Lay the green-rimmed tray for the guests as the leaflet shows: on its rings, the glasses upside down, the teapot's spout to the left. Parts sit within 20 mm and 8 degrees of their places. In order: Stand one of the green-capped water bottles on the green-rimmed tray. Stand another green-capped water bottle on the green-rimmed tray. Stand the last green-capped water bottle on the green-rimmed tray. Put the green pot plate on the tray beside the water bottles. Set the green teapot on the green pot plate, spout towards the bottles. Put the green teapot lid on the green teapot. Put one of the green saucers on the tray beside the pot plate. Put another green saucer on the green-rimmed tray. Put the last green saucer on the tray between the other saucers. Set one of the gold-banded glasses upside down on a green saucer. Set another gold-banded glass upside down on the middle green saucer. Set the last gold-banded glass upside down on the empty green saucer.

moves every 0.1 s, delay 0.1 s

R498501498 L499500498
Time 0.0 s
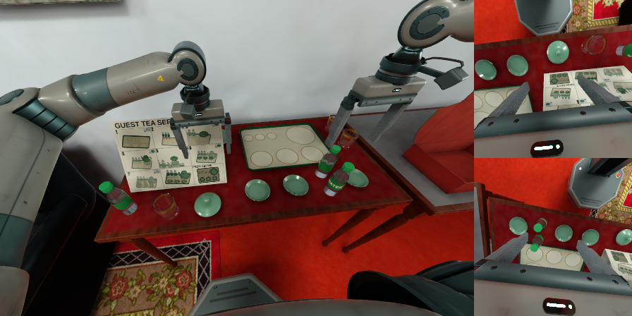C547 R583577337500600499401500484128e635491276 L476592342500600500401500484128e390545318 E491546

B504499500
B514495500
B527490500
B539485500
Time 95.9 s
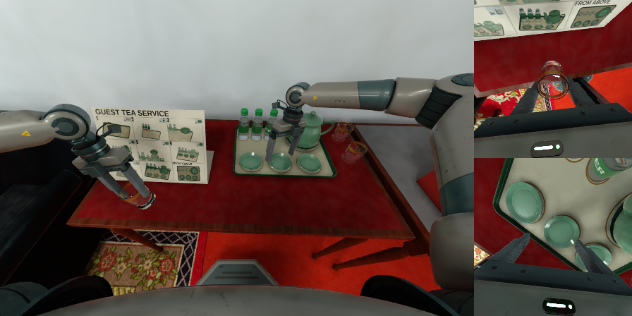C550 R547631360489597479588519543120e619545325 L420619309522596481597478500069e342542267 E500550

R470458472489513530470e535512474 L552464517502501465500
R468459471490513531500e534515473 L554466517502501465500
R467459471491513531500 L554467517501501464500
R467460470493513532500 L555468517501500464500
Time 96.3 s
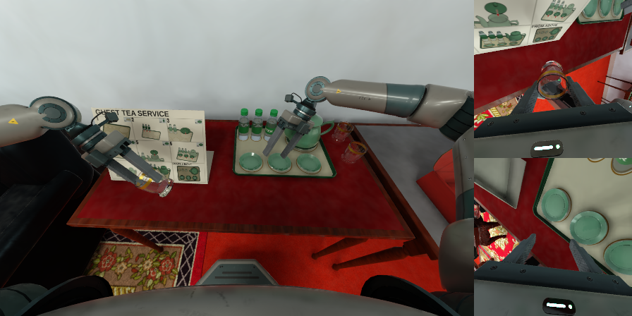C550 R537618351455585472581552527090e631548316 L436608314556581483582443498069e340544264 E500550

R467460470493513532500 L554468518500500464500
R467460471494513532500 L554468518500500465500
R467460472495513532500 L553468517499500465500
R466460473496513532500 L553469516499500465500e513520532
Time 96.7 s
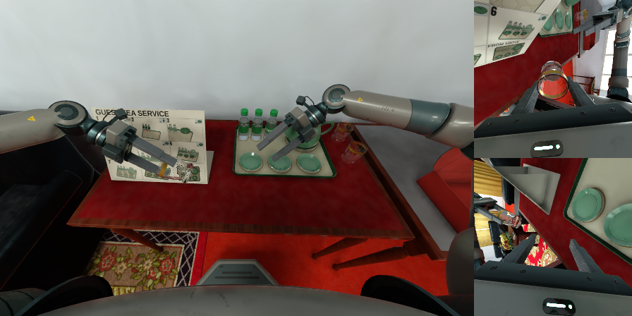C550 R525603341422558477558581510090e644557303 L455596321585549482549413497069e342549270 E500550

R465461474497513532500 L553469515498500464500
R463462476498513533500 L553471515498500464500
R461464478499512533500 L552474513497500466500
R457469482500512532500 L548482508498500475500
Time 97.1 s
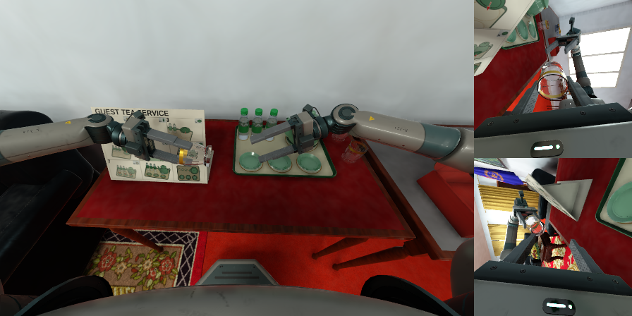C550 R515592334406531486531595502090e648565296 L470587326597517481517401498069e346554278 E500550

R455475487500511529500 L542490503
R452483492500509520500 L529496500
R453491495500505512500
R459496497
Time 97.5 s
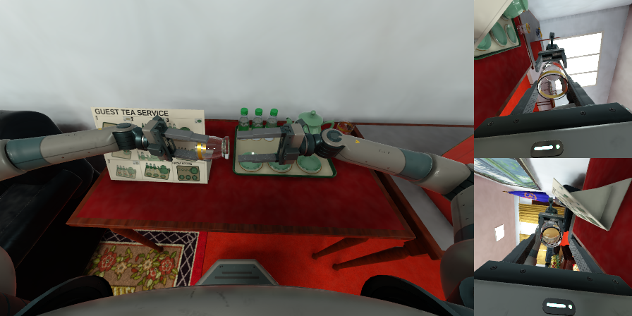C550 R500585330400503497503600500090e645582294 L482584327598500481500400500069e351564287 E500550

R469499498
R481499498
L501498498
hold
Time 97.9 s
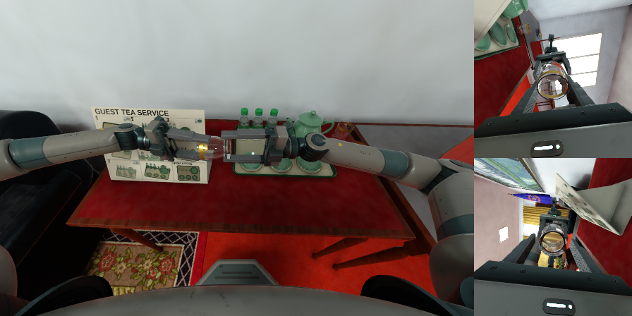C550 R491584329400500498500600500090e638586301 L483584327598500481500400500069e352564288 E500550

hold
hold
R500500499500500500460
R500500499500500500460
R501499499500500500460
